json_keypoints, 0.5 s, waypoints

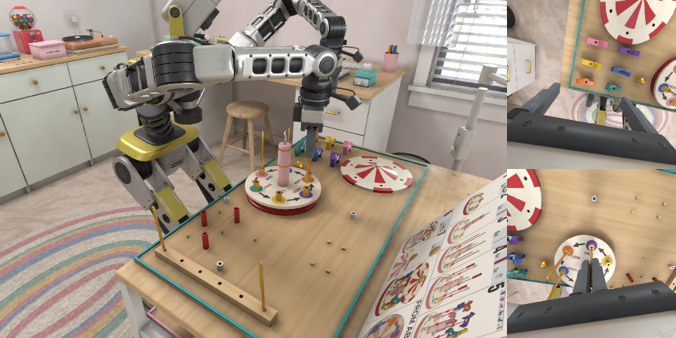R 497 -65 162, 0 0 -100, 38 -93 0, 5. L 384 270 185, 0 0 -100, 0 -100 0, 110. Base. Camera 793 -739 527, -49 72 -50, 83 56 0
{"right": {"points": [496.9, -64.4, 282.1, 492.3, -53.0, 162.1, 501.8, -76.2, 162.1]}, "left": {"points": [384.2, 269.7, 305.1, 384.3, 204.7, 185.1, 384.3, 334.7, 185.1]}, "base": [0.0, 0.0, 0.000]}

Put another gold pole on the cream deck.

{"right": {"points": [496.7, -64.6, 258.1, 493.3, -55.3, 138.1, 500.9, -73.9, 138.1]}, "left": {"points": [384.2, 269.3, 304.4, 384.2, 204.3, 184.4, 384.3, 334.3, 184.4]}}
